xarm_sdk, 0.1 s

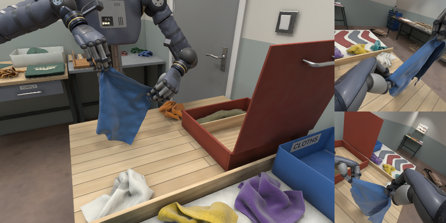R 484 -101 1128, 6 27 -96, 96 25 13, 0, tips 13 46 122, 22 47 124, 3 54 126, -13 46 122, -28 49 109. L 491 43 1003, -23 -72 -66, -95 31 -1, 0, tips 12 -41 124, 22 -47 125, 4 -50 127, -12 -47 122, -28 -49 109. Base. Camera 1165 -195 1304, -81 37 -46, 41 91 1
right.set_servo_cartesian([484.3, -100.8, 1128.2, 172.4, -14.3, 106.6])
right.set_gripper_position(0)
right.move_thumb(13.2, 45.6, 122.3)
right.move_index(21.7, 46.5, 124.3)
right.move_middle(2.8, 54.1, 126.2)
right.move_ring(-12.8, 46.4, 121.6)
right.move_little(-27.8, 49.3, 109.4)
left.set_servo_cartesian([490.7, 42.5, 1003.4, -179.3, -48.9, -108.8])
left.set_gripper_position(0)
left.move_thumb(12.3, -41.2, 123.9)
left.move_index(21.8, -47.3, 124.7)
left.move_middle(4.0, -50.1, 126.7)
left.move_ring(-12.0, -46.9, 122.0)
left.move_little(-27.6, -48.9, 108.7)
base.move(0.0, 0.0, 0.0)

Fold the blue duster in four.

right.set_servo_cartesian([485.2, -106.4, 1112.5, 173.2, -19.6, 107.4])
right.move_thumb(19.8, 75.0, 105.6)
right.move_index(18.1, 28.2, 114.3)
right.move_middle(4.3, 41.6, 120.0)
right.move_ring(-12.8, 47.3, 121.6)
right.move_little(-27.7, 50.0, 109.4)
left.set_servo_cartesian([490.9, 55.3, 1019.2, -178.4, -43.8, -108.5])
left.move_thumb(19.7, -75.8, 105.1)
left.move_index(18.0, -28.6, 114.7)
left.move_middle(5.0, -37.5, 119.8)
left.move_ring(-12.0, -46.8, 122.0)
left.move_little(-27.6, -49.5, 109.2)
